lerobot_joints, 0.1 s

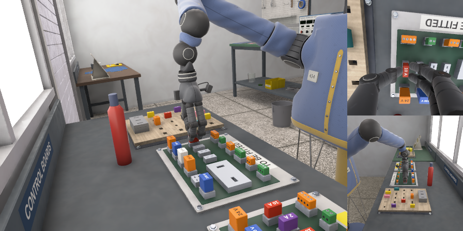R joints 124 19 -114 109 -65 26 87, 690 22 995, 1 5 -100, -6 100 5, 14, tips 0 -17 176, 15 19 178, -15 19 178. Torso joints 577. Base. Camera 932 838 1330, -21 -93 -30, -96 25 -11
{"j1.pos": 124.0, "j2.pos": 18.9, "j3.pos": -113.9, "j4.pos": 109.5, "j5.pos": -65.0, "j6.pos": 25.5, "j7.pos": 86.5, "grip.pos": 9, "thumb_x.pos": 0.0, "thumb_y.pos": -17.1, "thumb_z.pos": 175.8, "index_x.pos": 15.2, "index_y.pos": 19.0, "index_z.pos": 177.6, "middle_x.pos": -15.2, "middle_y.pos": 18.9, "middle_z.pos": 177.8, "t1.pos": 576.7, "forward.pos": 0.0, "left.pos": 0.0, "turn_left.pos": 0.0}

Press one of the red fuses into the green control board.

{"j1.pos": 124.2, "j2.pos": 18.8, "j3.pos": -114.0, "j4.pos": 109.3, "j5.pos": -65.0, "j6.pos": 25.8, "j7.pos": 86.5, "grip.pos": 11, "thumb_x.pos": 0.0, "thumb_y.pos": -17.9, "thumb_z.pos": 175.6, "index_x.pos": 15.2, "index_y.pos": 20.8, "index_z.pos": 177.5, "middle_x.pos": -15.2, "middle_y.pos": 20.6, "middle_z.pos": 177.7, "t1.pos": 577.1, "forward.pos": 0.0, "left.pos": -0.1, "turn_left.pos": 0.0}
